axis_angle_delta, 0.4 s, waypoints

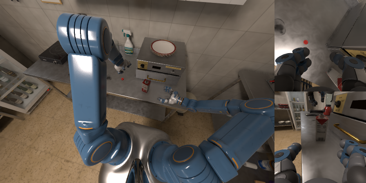R 457 -98 88, 34 92 -21, 94 -34 0, 85, tips 0 -55 116, 15 53 117, -15 53 117. L 560 255 192, 49 0 -87, 58 -74 33, 43, tips 0 33 116, 15 -33 117, -15 -33 117. Camera 47 16 730, 51 13 -85, 25 -97 0

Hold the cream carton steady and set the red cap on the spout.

right position: 0.0 0.1 0.0; gripper: 8.6; thumb: 0.0 -0.1 0.0; index: 0.0 0.0 0.0; middle: 0.0 0.0 0.0
left position: 3.6 4.9 -2.2; rotation: -0.13 0.53 0.84 20.9; gripper: 4.3; thumb: 0.0 0.1 0.0; index: 0.0 0.1 0.0; middle: 0.0 0.1 0.0
